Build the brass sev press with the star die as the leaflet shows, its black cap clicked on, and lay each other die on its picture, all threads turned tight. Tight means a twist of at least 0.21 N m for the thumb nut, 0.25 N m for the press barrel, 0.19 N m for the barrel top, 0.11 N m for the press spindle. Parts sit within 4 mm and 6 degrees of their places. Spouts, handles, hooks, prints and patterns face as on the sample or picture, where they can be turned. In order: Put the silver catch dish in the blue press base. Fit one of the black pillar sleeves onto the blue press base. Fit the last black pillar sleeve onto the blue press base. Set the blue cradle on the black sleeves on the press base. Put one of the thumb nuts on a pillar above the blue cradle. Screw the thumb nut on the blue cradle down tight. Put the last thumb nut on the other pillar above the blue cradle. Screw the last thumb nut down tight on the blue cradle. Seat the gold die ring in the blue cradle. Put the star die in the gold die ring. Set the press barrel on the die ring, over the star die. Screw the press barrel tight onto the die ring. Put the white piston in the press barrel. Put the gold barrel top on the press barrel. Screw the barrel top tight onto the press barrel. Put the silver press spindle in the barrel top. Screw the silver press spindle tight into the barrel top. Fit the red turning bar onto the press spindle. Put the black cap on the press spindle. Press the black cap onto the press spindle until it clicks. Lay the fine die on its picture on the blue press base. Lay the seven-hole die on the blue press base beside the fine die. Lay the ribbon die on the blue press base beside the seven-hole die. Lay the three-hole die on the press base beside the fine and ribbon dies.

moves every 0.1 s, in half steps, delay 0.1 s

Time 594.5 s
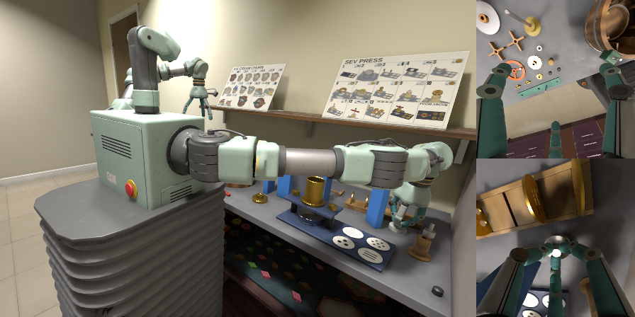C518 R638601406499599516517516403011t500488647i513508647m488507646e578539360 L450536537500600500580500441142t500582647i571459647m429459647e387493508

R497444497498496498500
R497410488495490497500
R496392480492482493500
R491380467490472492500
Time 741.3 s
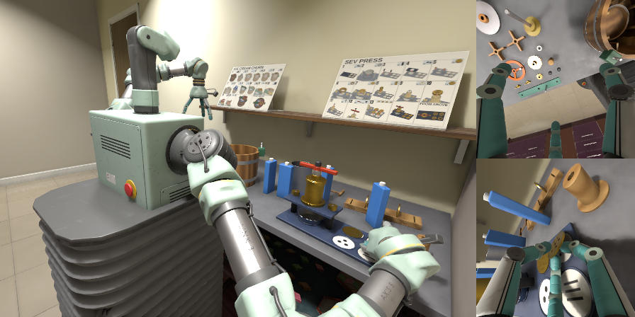C518 R605600378541542581482591462017t500484647i514509647m486508646e521583293 L450536537500600500580500441142t500582647i571459647m429459647e388493508

R493498489
R493498489
R491502488
R491502486
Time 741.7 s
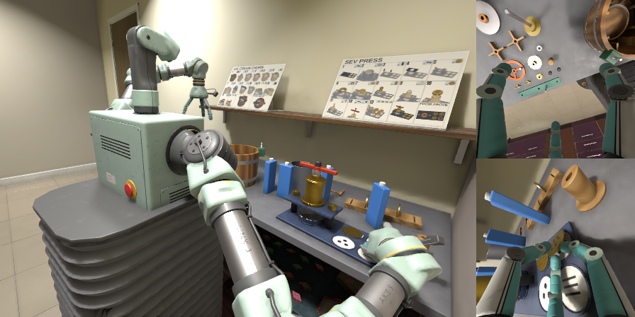C518 R604600376541542581482591462017t500484647i514509647m486508646e520584293 L450536537500600500580500441142t500582647i571459647m429459647e388493508

R490500484
R490496484
R491488486
R491482486
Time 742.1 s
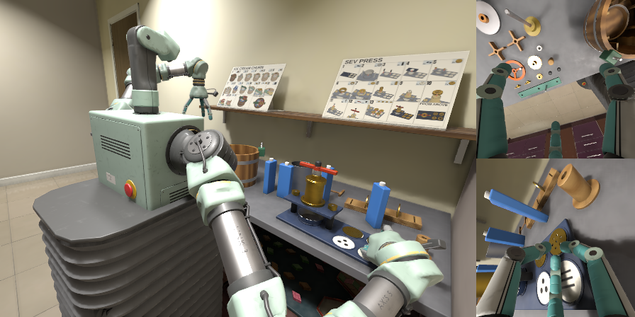C518 R603600374541542581482591462017t500484647i514509647m486508647e517584292 L450536537500600500580500441142t500582647i571459647m429459647e388493508

R491472486
R491466486
R491462488
R492466492
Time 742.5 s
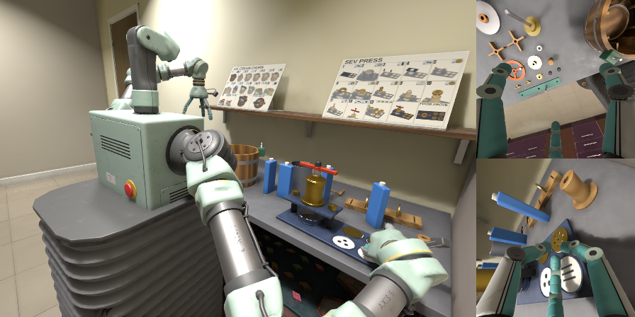C518 R601597371541542581482591462017t500484647i514509647m486508647e516582290 L450536537500600500580500441142t500582647i571459647m429459647e388493508

R495476495
hold
hold
hold
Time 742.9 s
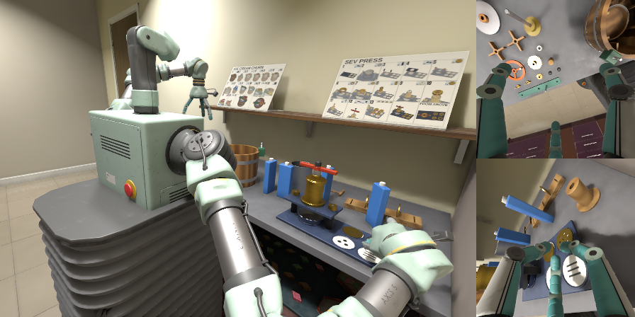C518 R601593370541542581482591462017t500484647i514509647m486508647e516580289 L450536537500600500580500441142t500582647i571459647m429459647e388493508

hold
R501496504493504506500t500492500i507504500m493504500e514486499
R502494508485508514500t500484500i514507500m487508500
R505492515476512522500
R506492517469516525500
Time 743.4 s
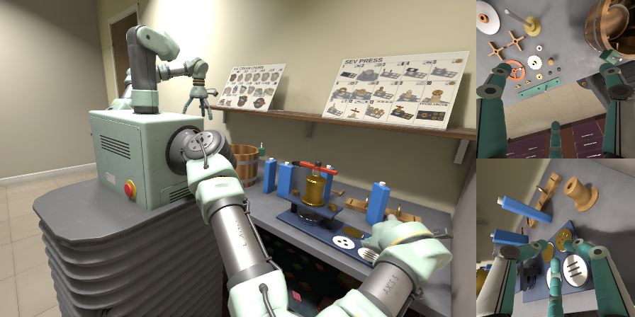C518 R601592371541548577476588458036t500473647i522513647m478513647e518578289 L450535537500600500580500441142t500582647i571459647m429459647e388493508

R506492519466518530500m496502500e572414502
R507490521464520531500e582420517
R507492521464520533500
R507492521464520533500
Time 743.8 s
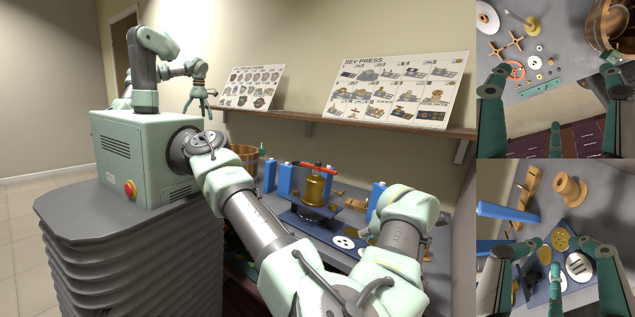C518 R602592374539567564460574447048t500468647i528516647m473516647e529564288 L450536537500600500580500441142t500582647i571459647m429459647e388493508

R509492521464520533500
R509492523462520531500
R510490525462520531500
R512490526462518531500
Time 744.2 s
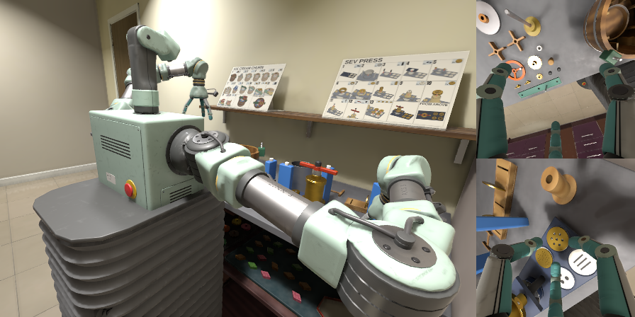C518 R604592377529587540438549438048t500468647i528516647m472516647e544551296 L450536537500600500580500441142t500582647i571459647m429459647e388493508

R512490526464518533500
R512492524464518533500
R509492523466518530500
R506494519467516528500
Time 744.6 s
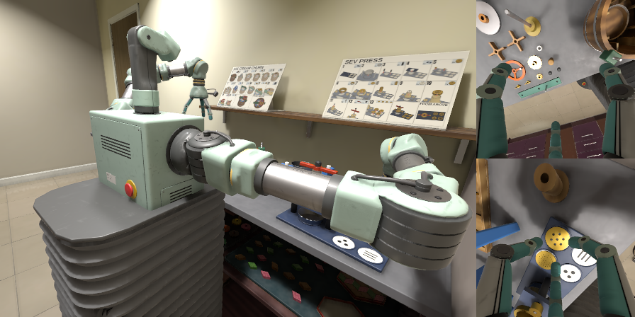C518 R606591381513598517424521438048t500468647i528516647m472516647e559542310 L450536537500600500580500441142t500582647i571459647m429459647e388493508

R505492515472514523500
R502494510479510517500
R499494506488506509500
hold
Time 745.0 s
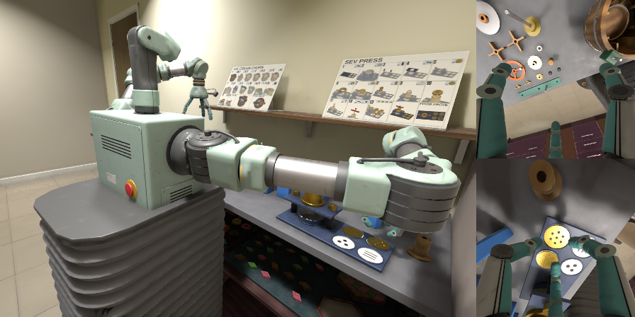C518 R607591383501600501418501443048t500468647i528516647m472516647e567539323 L450536537500600500580500441142t500582647i571459647m429459647e387493508

hold
hold
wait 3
R499518496t500502499i496498499m503498499
R499540496t500507498i491495497m508495497
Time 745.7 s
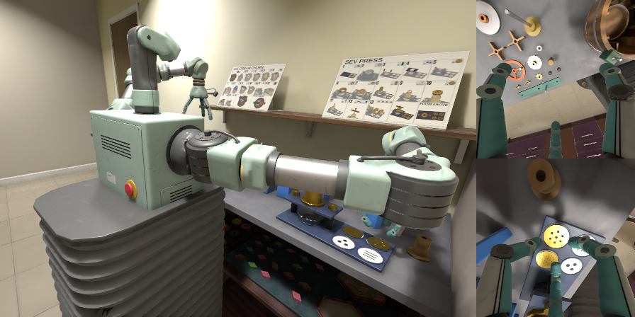C518 R607591383500600500418500443048t500468647i528516647m472516647e568538325 L450536537500600500580500441142t500582647i571459647m429459647e387493508

R499552494t500503499i496498499m503498499
R497546497t500506499i492496498m507496498
R498528498t500498501i504503501m497502502
hold
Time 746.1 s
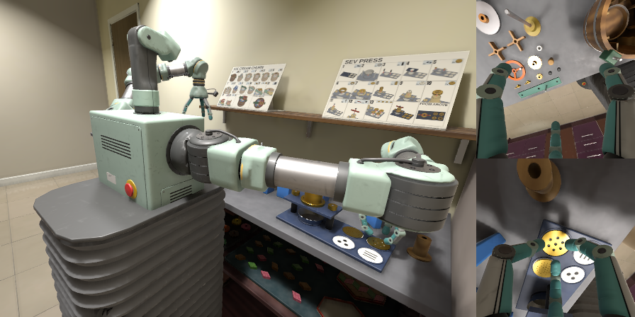C518 R607599383500600500418500443036t500473645i522512645m477513645e568540324 L450536537500600500580500441142t500582647i571459647m429459647e387493508

hold
hold
hold
R498498498
R498502498
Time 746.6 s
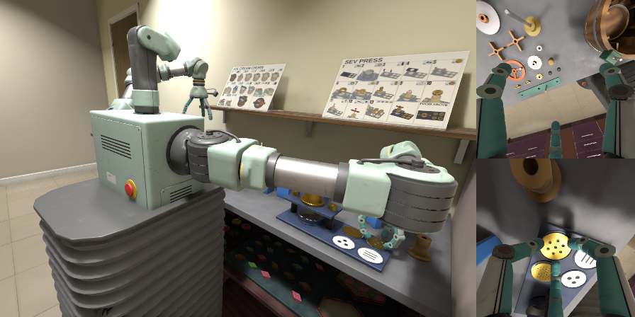C518 R607600383500600500418500443043t500471646i526515646m474515647e568540324 L450536537500600500580500441142t500582647i571459647m429459647e387493508

R498508498
R496510499
hold
R498504498
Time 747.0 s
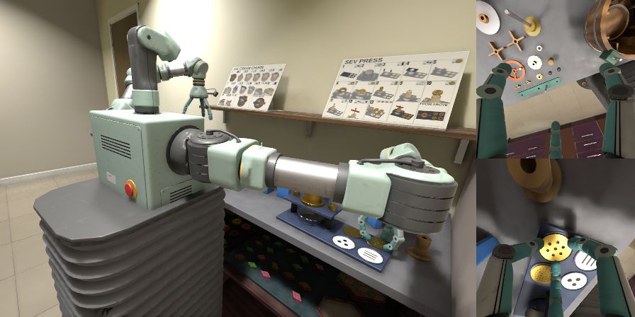C518 R607602383500600500418500443043t500471646i526515646m475514646e568540324 L450536537500600500580500441142t500582647i571459647m429459647e387493508

Rm498501501
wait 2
Rm500500501
Rt500504499i495497499m504498499
Rt500505498i494496498m506497498
R500502498t500505499i494496498m506497498
hold
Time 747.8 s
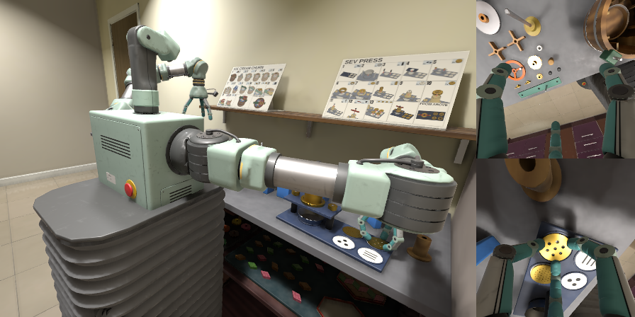C518 R607602383500600500418500443039t500473646i525514646m478513645e568540324 L450536537500600500580500441142t500582647i571459647m429459647e387493508

hold
R496500501
hold
R496502499
hold
R498502498
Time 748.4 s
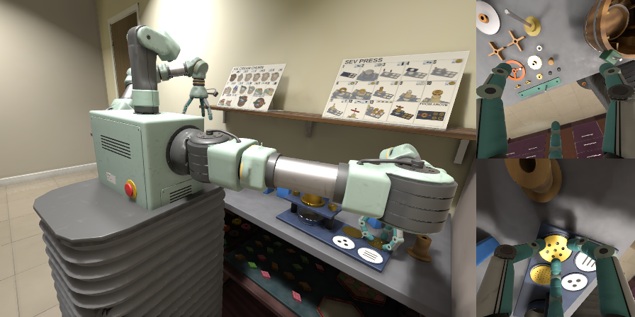C518 R607602383500600500418500443035t500473646i524515646m481511644e568540324 L450536537500600500580500441142t500582647i571459647m429459647e388493508

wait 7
R498498498500500500500
hold
hold
hold
R498496498
hold
hold
